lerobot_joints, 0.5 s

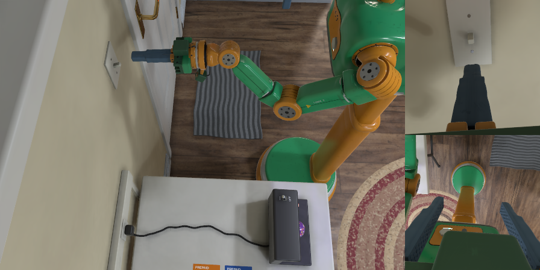R joints 155 5 -109 66 -26 108 -120, 274 -24 592, 0 0 -100, 0 -100 0, 80. L joints 43 -2 -19 87 161 48 -154, 625 100 485, 100 0 -8, 0 100 -1, 0. Torso joints 945. Camera 414 649 1248, 5 -41 -91, -100 -5 -3
{"right_j1.pos": 155.2, "right_j2.pos": 5.1, "right_j3.pos": -109.1, "right_j4.pos": 66.1, "right_j5.pos": -26.5, "right_j6.pos": 108.0, "right_j7.pos": -119.8, "right_grip.pos": 100, "left_j1.pos": 43.5, "left_j2.pos": -2.0, "left_j3.pos": -19.1, "left_j4.pos": 86.5, "left_j5.pos": 161.2, "left_j6.pos": 48.0, "left_j7.pos": -153.6, "left_grip.pos": 0, "t1.pos": 944.8}

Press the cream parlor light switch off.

{"right_j1.pos": 155.2, "right_j2.pos": 5.1, "right_j3.pos": -109.0, "right_j4.pos": 66.1, "right_j5.pos": -26.5, "right_j6.pos": 108.0, "right_j7.pos": -119.8, "right_grip.pos": 100, "left_j1.pos": 52.6, "left_j2.pos": -3.3, "left_j3.pos": -18.2, "left_j4.pos": 64.1, "left_j5.pos": 159.2, "left_j6.pos": 35.0, "left_j7.pos": -149.2, "left_grip.pos": 0, "t1.pos": 944.8}
